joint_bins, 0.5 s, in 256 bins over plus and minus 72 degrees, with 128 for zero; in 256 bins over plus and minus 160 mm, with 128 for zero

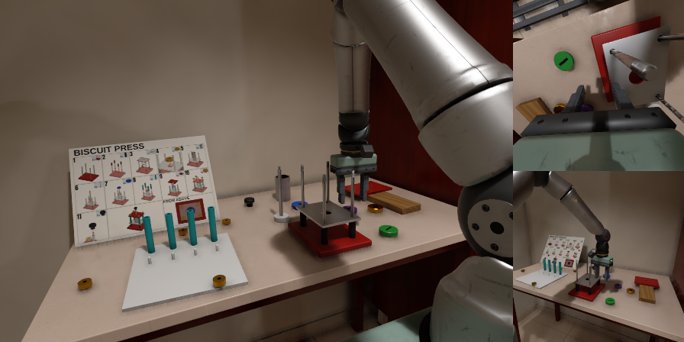R joints -2 38 -29 102 24 47 -28, 530 -176 102, 0 0 -100, 19 98 0, 52. Torso joints 517. Base. Camera -114 316 387, 92 -31 -24, -34 -94 -6

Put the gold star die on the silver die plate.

144 152 119 93 142 145 170 120 128 128 128 128
